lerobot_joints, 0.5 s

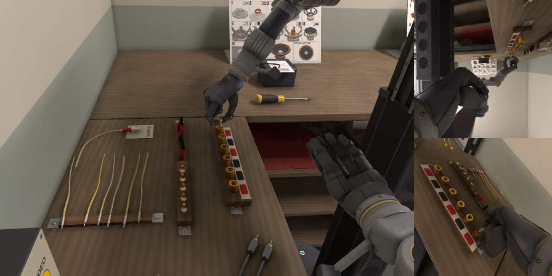R joints 98 68 -139 133 11 -40 43, 309 -180 46, 7 3 -100, 90 43 8, 2, tips 18 34 106, 18 57 108, 6 45 62, -10 43 56, -22 42 51. L joints -44 -55 52 113 129 -95 112, 210 148 194, 34 -82 46, 48 57 66, 0, tips 15 -42 123, 21 -51 125, 4 -49 124, -12 -51 122, -27 -53 109. Torso joints 632. Base. Camera 466 542 493, -14 -82 -56, -99 15 3
{"right_j1.pos": 97.6, "right_j2.pos": 68.2, "right_j3.pos": -138.8, "right_j4.pos": 133.1, "right_j5.pos": 11.3, "right_j6.pos": -40.4, "right_j7.pos": 42.8, "right_grip.pos": 2, "right_thumb_x.pos": 17.6, "right_thumb_y.pos": 34.1, "right_thumb_z.pos": 106.1, "right_index_x.pos": 18.5, "right_index_y.pos": 56.5, "right_index_z.pos": 108.2, "right_middle_x.pos": 6.4, "right_middle_y.pos": 45.4, "right_middle_z.pos": 62.4, "right_ring_x.pos": -10.4, "right_ring_y.pos": 42.8, "right_ring_z.pos": 56.0, "right_little_x.pos": -22.1, "right_little_y.pos": 41.8, "right_little_z.pos": 50.5, "left_j1.pos": -44.0, "left_j2.pos": -55.0, "left_j3.pos": 51.7, "left_j4.pos": 113.1, "left_j5.pos": 128.6, "left_j6.pos": -94.8, "left_j7.pos": 111.8, "left_grip.pos": 0, "left_thumb_x.pos": 14.7, "left_thumb_y.pos": -41.5, "left_thumb_z.pos": 123.3, "left_index_x.pos": 21.1, "left_index_y.pos": -51.4, "left_index_z.pos": 125.3, "left_middle_x.pos": 4.5, "left_middle_y.pos": -49.4, "left_middle_z.pos": 124.5, "left_ring_x.pos": -12.3, "left_ring_y.pos": -51.1, "left_ring_z.pos": 121.7, "left_little_x.pos": -27.4, "left_little_y.pos": -52.9, "left_little_z.pos": 109.4, "t1.pos": 632.2, "forward.pos": 0.0, "left.pos": 0.0, "turn_left.pos": 0.0}

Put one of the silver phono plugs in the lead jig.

{"right_j1.pos": 96.9, "right_j2.pos": 67.6, "right_j3.pos": -140.0, "right_j4.pos": 131.8, "right_j5.pos": 9.2, "right_j6.pos": -39.7, "right_j7.pos": 44.4, "right_grip.pos": 0, "right_thumb_x.pos": 17.6, "right_thumb_y.pos": 37.1, "right_thumb_z.pos": 104.1, "right_index_x.pos": 19.4, "right_index_y.pos": 51.0, "right_index_z.pos": 105.1, "right_middle_x.pos": 6.4, "right_middle_y.pos": 44.6, "right_middle_z.pos": 62.8, "right_ring_x.pos": -10.7, "right_ring_y.pos": 43.1, "right_ring_z.pos": 56.0, "right_little_x.pos": -21.1, "right_little_y.pos": 41.8, "right_little_z.pos": 51.5, "left_j1.pos": -44.0, "left_j2.pos": -55.0, "left_j3.pos": 51.8, "left_j4.pos": 113.1, "left_j5.pos": 128.6, "left_j6.pos": -94.8, "left_j7.pos": 111.8, "left_grip.pos": 0, "left_thumb_x.pos": 15.4, "left_thumb_y.pos": -43.4, "left_thumb_z.pos": 122.8, "left_index_x.pos": 21.4, "left_index_y.pos": -48.8, "left_index_z.pos": 124.8, "left_middle_x.pos": 4.5, "left_middle_y.pos": -49.2, "left_middle_z.pos": 124.4, "left_ring_x.pos": -12.3, "left_ring_y.pos": -51.3, "left_ring_z.pos": 121.7, "left_little_x.pos": -27.1, "left_little_y.pos": -53.0, "left_little_z.pos": 109.3, "t1.pos": 631.8, "forward.pos": 0.1, "left.pos": 0.0, "turn_left.pos": 0.0}
